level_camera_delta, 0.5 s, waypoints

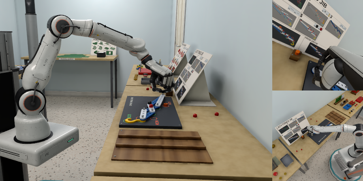R 152 338 1337, 5 100 -1, 95 -5 -30, 2, tips 25 50 154, 26 81 156, 9 64 89, -15 61 79, -31 59 72. Base. Camera 372, 0 24 97, 100 -1 0

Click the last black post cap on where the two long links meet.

R500519501500500500498t502513494i502488494m500500500r500500500l501499501
